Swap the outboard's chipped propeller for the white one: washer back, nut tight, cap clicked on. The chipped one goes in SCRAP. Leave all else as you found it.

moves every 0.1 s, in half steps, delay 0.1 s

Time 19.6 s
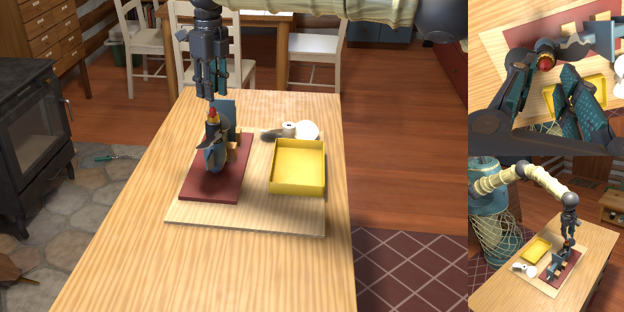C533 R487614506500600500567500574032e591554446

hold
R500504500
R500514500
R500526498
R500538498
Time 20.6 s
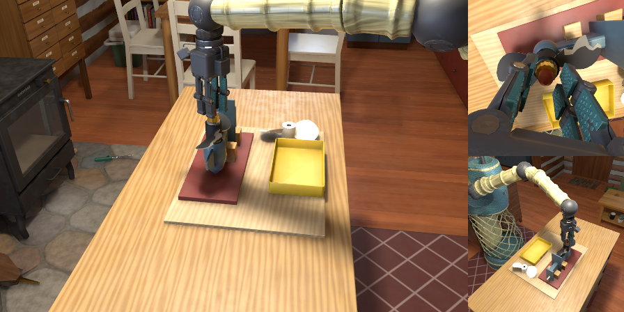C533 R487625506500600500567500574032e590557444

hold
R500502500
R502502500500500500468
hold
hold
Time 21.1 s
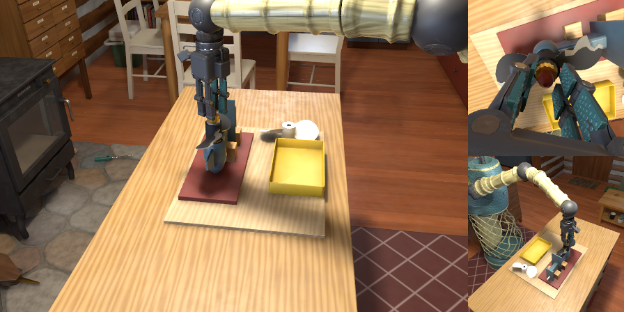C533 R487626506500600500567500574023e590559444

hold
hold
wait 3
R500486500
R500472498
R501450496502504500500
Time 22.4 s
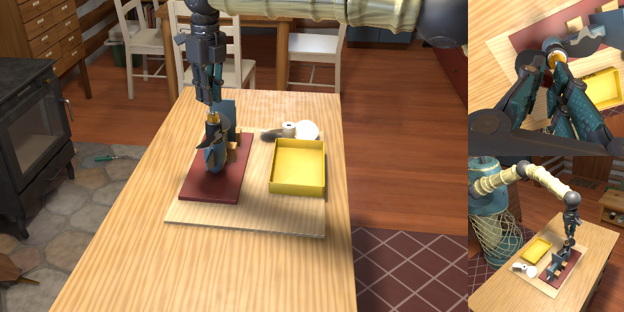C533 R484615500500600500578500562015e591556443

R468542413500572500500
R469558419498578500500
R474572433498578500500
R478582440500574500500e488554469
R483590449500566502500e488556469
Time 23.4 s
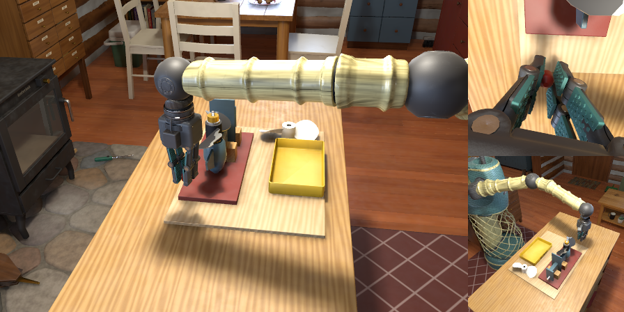C533 R471651468500600500591500458015e585583429

R497584493e497538495
R500566498e497528497
R502544500
R502526498
R500516498
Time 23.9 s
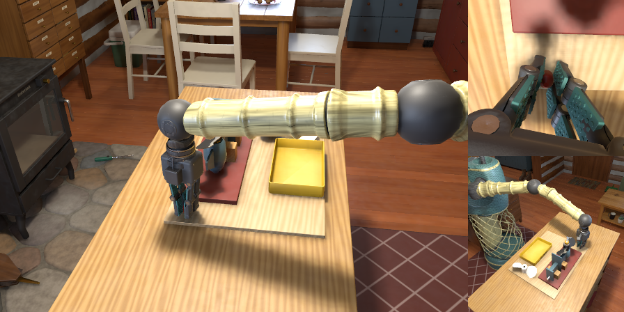C533 R471671466500600500591500458015e583594428

R500512500
R500508500
hold
hold
R500508500500500500514
hold
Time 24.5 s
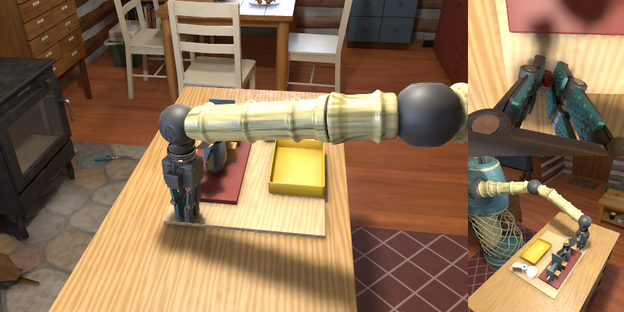C533 R471673466500600500591500458015e583595428

R500506500
hold
R502498500
R502484500
R500454500498500500513
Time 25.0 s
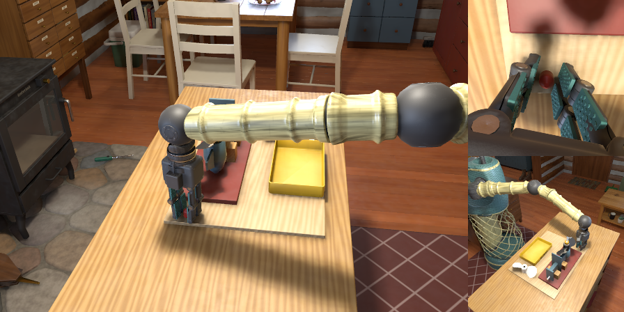C533 R471673466500600501591500458029e583595428

R500420500
R503400505e510448500
R506394510
R507396516500512500500
R509394524500530500500
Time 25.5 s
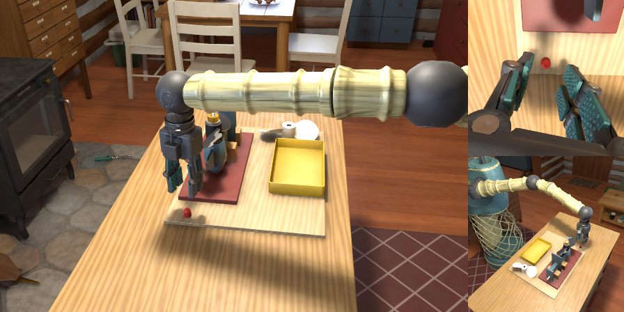C533 R471649467500600500590500457042e586581429

R515398536500548498500e509452516
R518404547500560498500e508458518
R524418560500568498500e510458521
R529430574500574500500e507458522
R533450585500574500500e503468525
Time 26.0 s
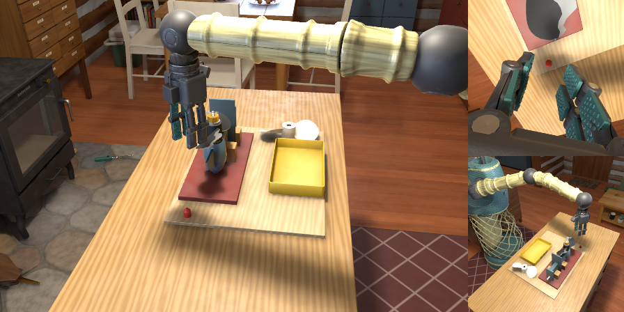C533 R476625478500600500563500422042e587571432

R535468594500570498500e502478527
R535490594500560498500e498488526
R530508580500546500500
R522518556500532500500
R514518532500518500500
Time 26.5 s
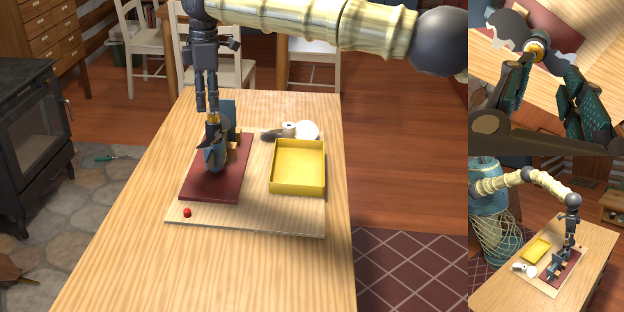C533 R485618501500600500508500400042e588566438

R507516514502508498500
hold
hold
hold
hold
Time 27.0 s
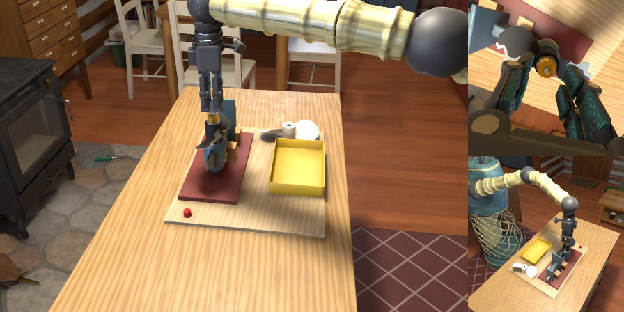C533 R487621506500600500499500400042e587567439

hold
hold
R500502498
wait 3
R502512498
R502522498
R500532498
R500534500
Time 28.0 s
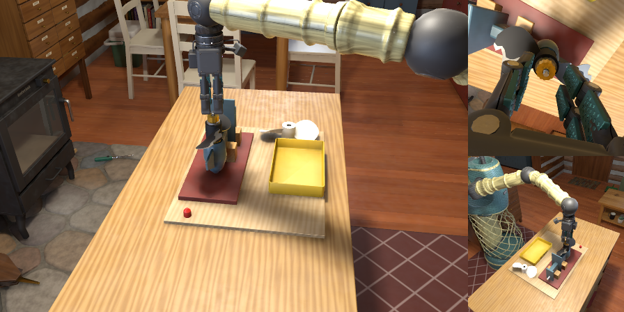C533 R487623506500600500499500400042e587568438

R502528500
R502518500
R500512498
R500508498e498504498
Re501504496
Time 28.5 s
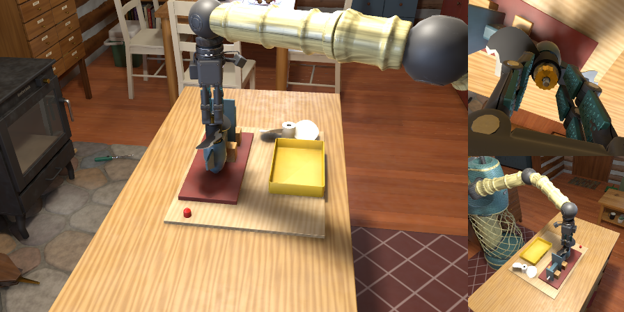C533 R487630506500600500499500400042e587570437

hold
hold
R500502500500500500460
R500502500500500500460
R502502500500500500461
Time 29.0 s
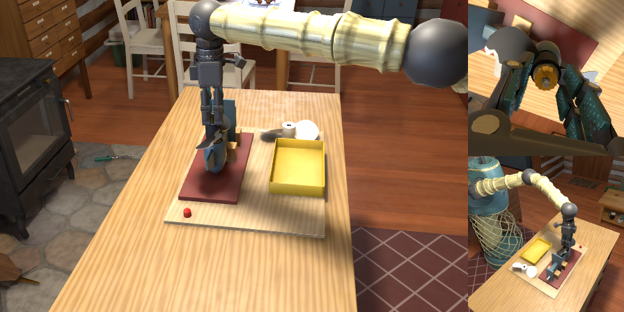C533 R487630506500600500499500400030e586571437

hold
R502502498500496500500
R502502498500474500500
R502502498500446500500
R502502500500418500500e513450525
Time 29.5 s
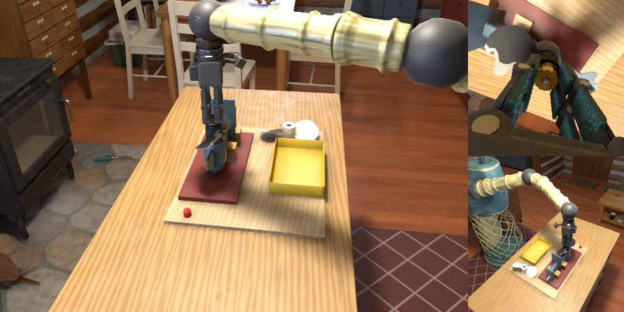C533 R487630506500600500506500400025e586571437

R502500498500400500500e517434534
R502500498498394502500
R500500498498394500500
R500500498500394500500e506474518
R500500498500394502500
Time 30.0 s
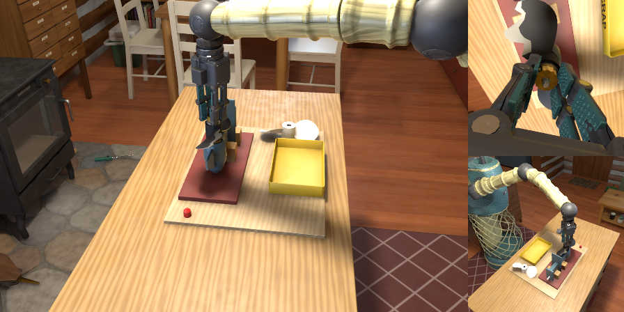C533 R487630506500600500581500441025e589560443

R500500498500394500500
R500500498500394500500e508478520
R500500498500392502500
R500500498500390500500
R500500498500390500500e509476524
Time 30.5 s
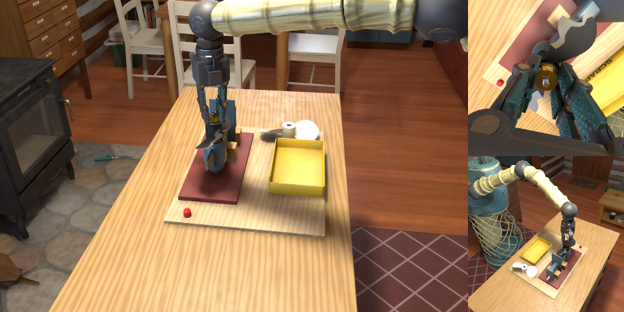C533 R487630506500600501589500546025e592553450

R500500498500388502500
R500500498500388500500e510476527
R500500498500390500500
R500500498500390500500
R501498496500388500500e509476533
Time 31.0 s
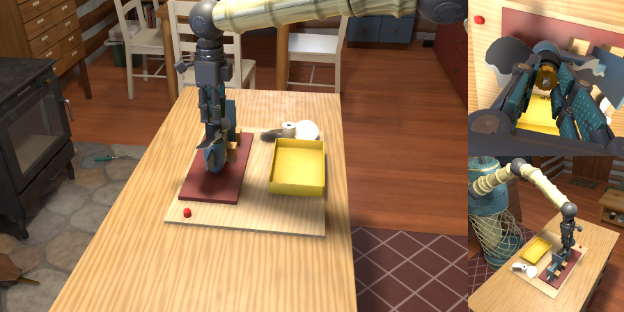C533 R487630506500600501516499599025e594548455

R501498496500388500500
R501498496500388502500e509478535
R501498496498388502500
R501498496500388500500
R501498496500390500500e512484539
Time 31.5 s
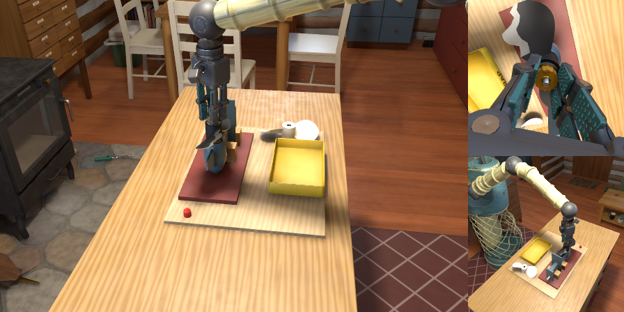C533 R487630506500600501422500563025e596543465

R499498496498388500500
R501498496498400500500
R501496496498420502512e508488528
R501496496498450500500
R501498496500480500500
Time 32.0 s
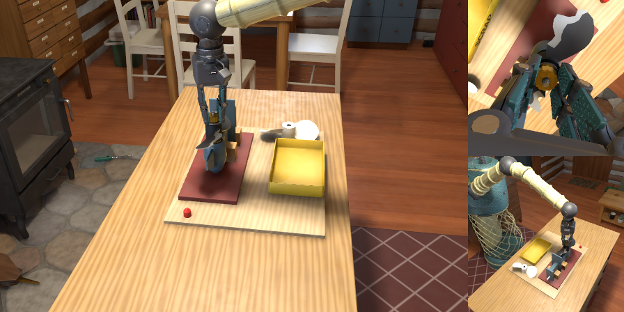C533 R487630506500600500404500471036e599540475

hold
hold
R502502500498520500500
R500502498498548500500
R500502498500576500500
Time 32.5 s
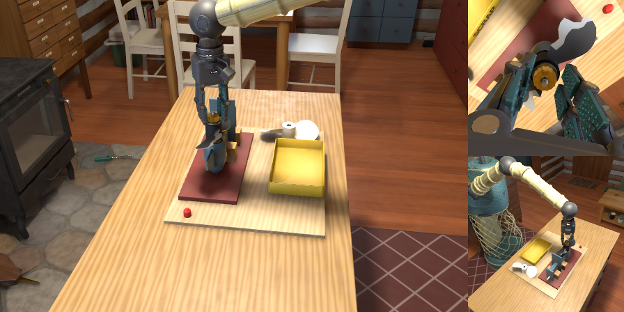C533 R487630506500600500404500471037e599540475

R500502498500598500500
R500502498500608500500e491508455
R502502500500610498500
R500502498500612498500
R500502500500612500500
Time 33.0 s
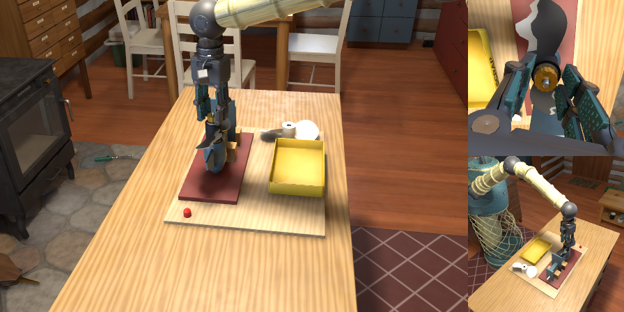C533 R487630506500600500423500564037e596543464

R502502500500612500500e492516461
R502500498500610500500
R500500498500612498500
R500502500500610498500e490520469
R500504502500610500500
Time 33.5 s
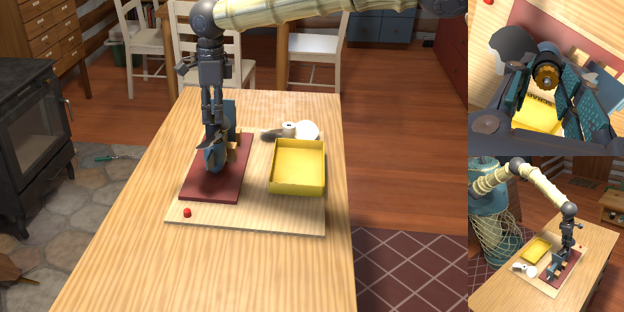C533 R487630506500600500507500600037e594547456

R500502498500612500500
R502502498500612500500e494520472
R502500500500612500500
R500502498500610500500
R500502500500606500500e493520478
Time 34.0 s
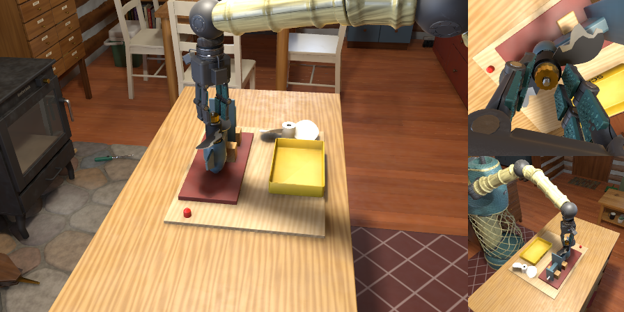C533 R487630506500600500594500534037e591554448

R500502500500606500500
R500504498498606500500
R502502498498604500500e493520484
R502500500500604498500
R500502498500604498500
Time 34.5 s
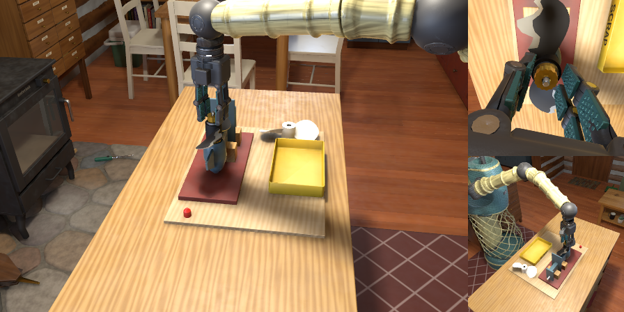C533 R487630506500600500580500440037e589561443

R500502500500606500500
R502502500500602500500e495518487
R502502500500588500500
R500502500500568500500
R500500500500536500500
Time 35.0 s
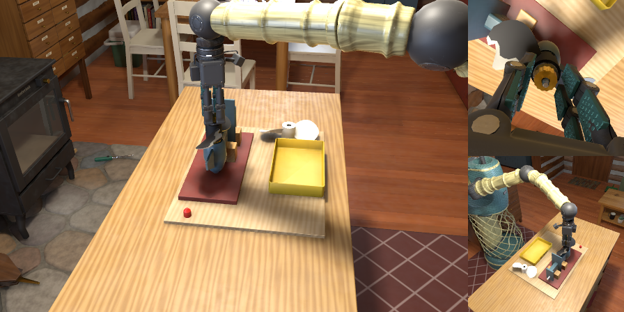C533 R487630506500600500509500400037e588565440

R500500498500512500500
R500502498
R500502498500498500463
hold
R502502500500500500500
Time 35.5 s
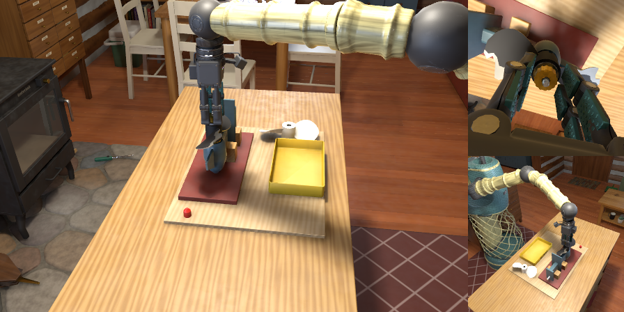C533 R487630506500600500492500400037e588565440

hold
hold
hold
R500502498500468500500
R500502498500436500500e503490505
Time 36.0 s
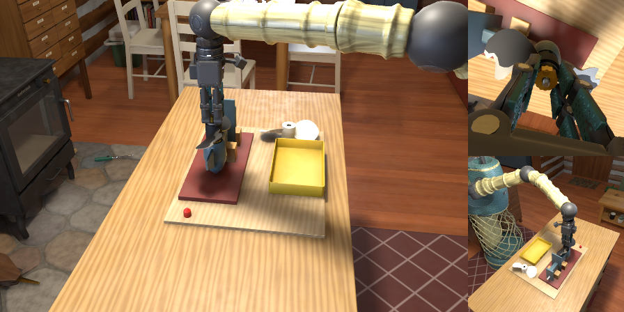C533 R487630506500600500501500400025e588564440

R500502498500414500500
R500502498502400500500
R502502498500396502500e508476512
R502502498500394502500
R500502498500394500500
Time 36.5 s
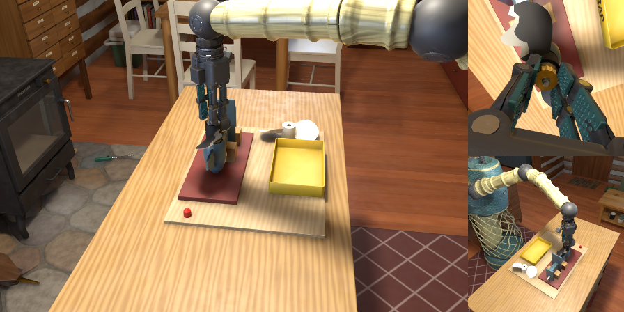C533 R487630506500600500580500440025e589560443

R500502498500394500500e506476518
R500500498500396502500
R500500498500396502500
R500500498500392502500e506476520
R500500498500390502500
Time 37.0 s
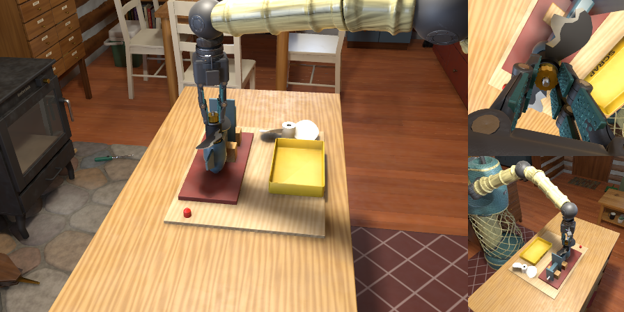C533 R487630506500600500597500524025e591555447

R500500498500390502500
R500500498498388502500
R500500498498388500500e510476529
R500500498500388500500
R500500498500388502500
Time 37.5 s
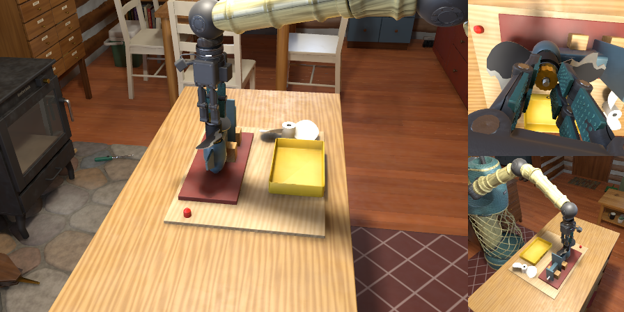C533 R487630506500600501528499596025e593550453

R500500498498390502500e511478533
R500500498498390500500
R501500496500390500500
R501498496500388500500
R501498496498388500500e512480539
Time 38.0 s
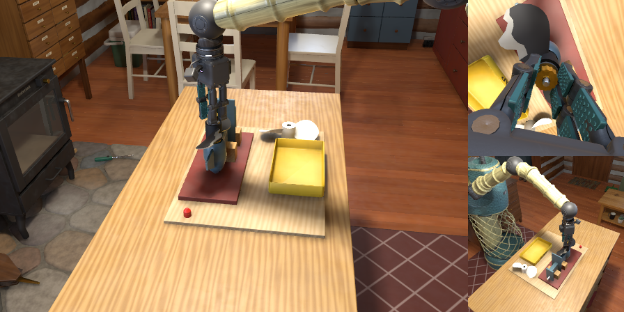C533 R487630506500600501431500573025e596544462

R501498496498390502500
R501498496500388502500
R501498496498398500500e510490539
R501498496498414500512
R501498496498442500500
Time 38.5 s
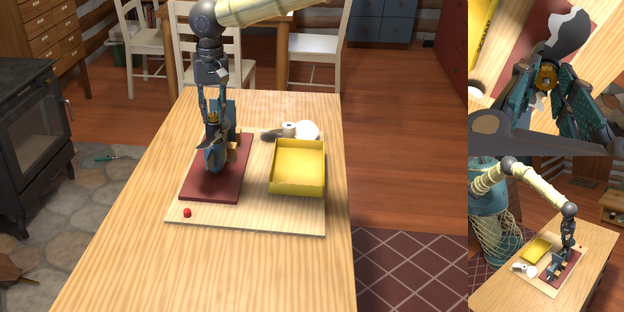C533 R487630506500600501402500482025e598541472

R501498496500474502500
hold
hold
R500502500498522500500
R500502500498552498500
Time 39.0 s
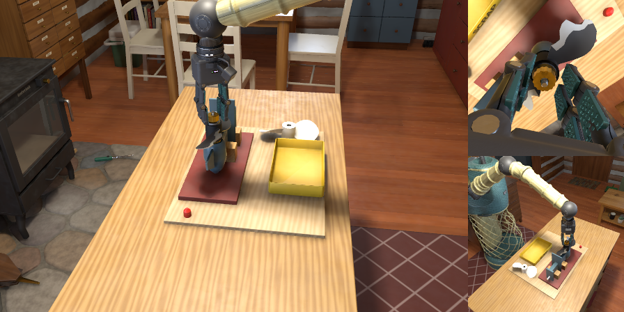C533 R487630506500600500405500470037e599540475

R500502498500580498500
R500500498500598500500e493506458
R500500498500608500500
R502502500500612500500
R500502500500610500500
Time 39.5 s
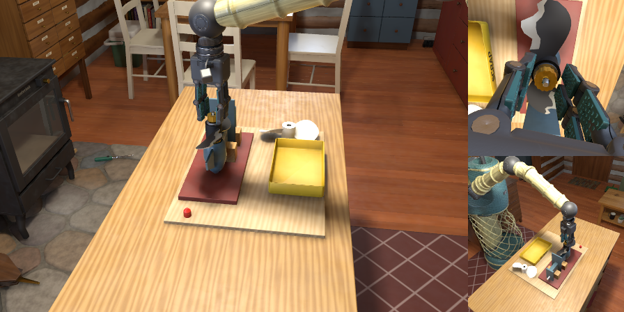C533 R487629506500600500412500548037e597542467

R500502498500610498500e491516459
R502502498500612498500
R500502498500612500500
R502502500500610500500e493518468
R502502500500610500500
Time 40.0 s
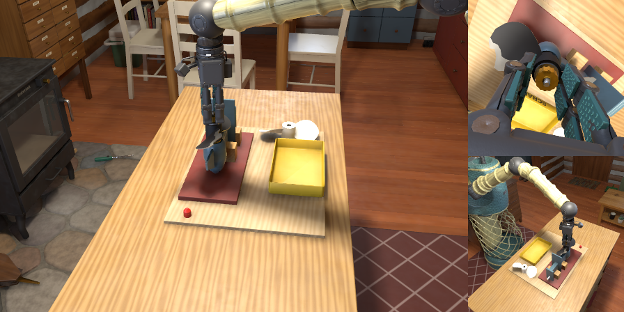C533 R487629506500600500507500600037e594547456

R500502500500610498500
R500500498500612498500e492520472
R502504500500610500500
R500502500500610500500
R500502500500610500500e493522478
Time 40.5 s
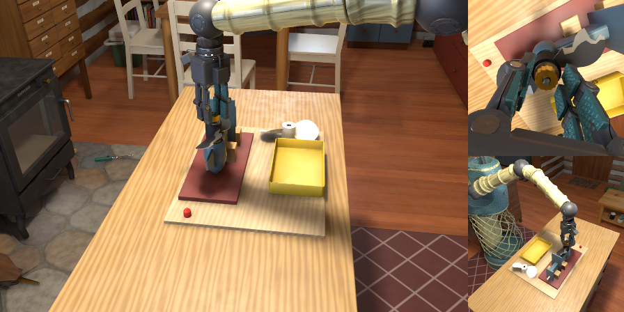C533 R487629506500600500584500554037e592552450

R500502500500608500500
R500502498500606500500
R502502498500604500500e494518480
R502502500500606500500
R500502498500606500500e493518486
